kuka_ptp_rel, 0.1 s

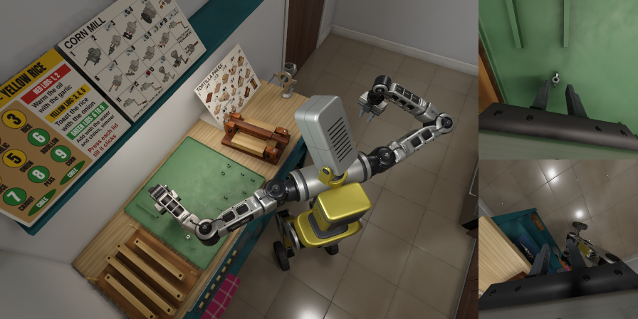R joints 100 81 -73 124 -72 111 -68, 310 -330 217, 0 1 -100, -91 -42 0, 34. L joints 89 107 -95 75 -88 84 -6, 217 680 62, 0 0 -100, 43 -90 0, 30. Torso joints 395. Base. Camera -319 384 1279, 50 -6 -87, -28 -95 -9

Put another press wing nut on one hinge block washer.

L: PTP_REL {A1 -0.09, A2 -0.17, A3 -0.41, A4 -0.56, A5 0.43, A6 -0.34, A7 -0.30}
